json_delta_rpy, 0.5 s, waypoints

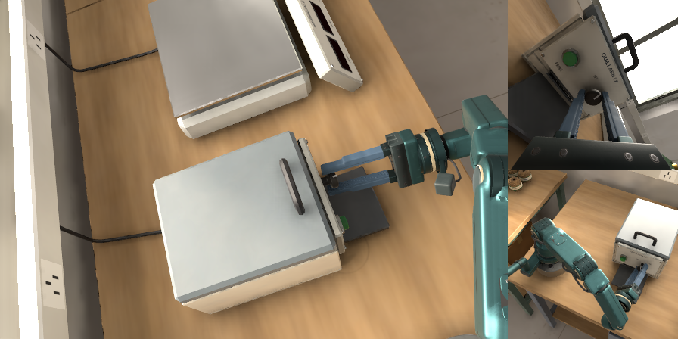R 346 76 87, 11 99 -7, 56 0 83, 31. Camera 73 132 757, 45 8 -89, -27 -94 -22

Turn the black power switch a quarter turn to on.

{"arm": {"position": {"x": -0.5, "y": -0.4, "z": -0.7}, "rotation": {"roll": 0.2, "pitch": 24.6, "yaw": 0.1}, "grip": 0.27}}
